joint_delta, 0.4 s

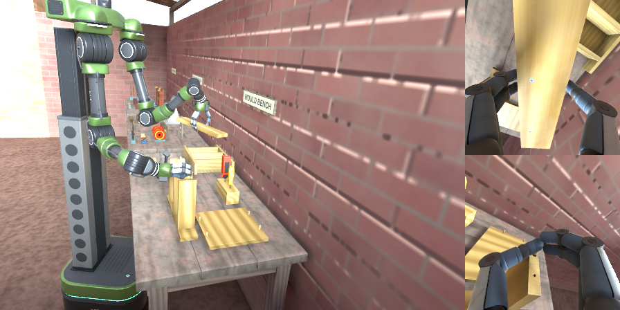R joints 45 -4 97 62 -91 -30, 541 -375 277, 98 21 -5, 19 -71 67, 0, tips 0 -7 129, 12 5 129, -12 8 131. L joints -15 10 123 -37 -108 -140, 489 180 349, -3 2 -100, 70 72 -1, 68, tips 0 43 145, 12 -43 146, -12 -43 146. Torso joints 749. Base. Camera 720 -1508 745, -2 95 -31, 100 5 8

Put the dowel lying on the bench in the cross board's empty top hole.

R499501492499504493500t500502499i500500500m500495497 L500501501499498499485t500464492i500531492m500531493 B500500500
